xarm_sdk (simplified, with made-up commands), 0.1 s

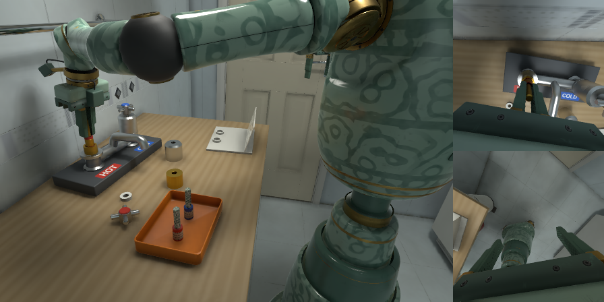R 414 -232 203, 0 0 -100, 0 -100 0, 110. L 440 604 134, 12 8 -99, 52 -85 -1, 11. Base. Camera -266 698 409, 72 -53 -45, -58 -81 3
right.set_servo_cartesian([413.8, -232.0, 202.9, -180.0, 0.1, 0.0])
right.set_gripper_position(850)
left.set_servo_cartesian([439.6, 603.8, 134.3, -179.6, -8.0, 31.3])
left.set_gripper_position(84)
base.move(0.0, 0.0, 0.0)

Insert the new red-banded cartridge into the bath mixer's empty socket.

right.set_servo_cartesian([414.1, -231.6, 203.0, -180.0, 0.1, 0.0])
left.set_servo_cartesian([440.0, 603.9, 126.8, -179.6, -7.7, 31.3])
left.set_gripper_position(0)
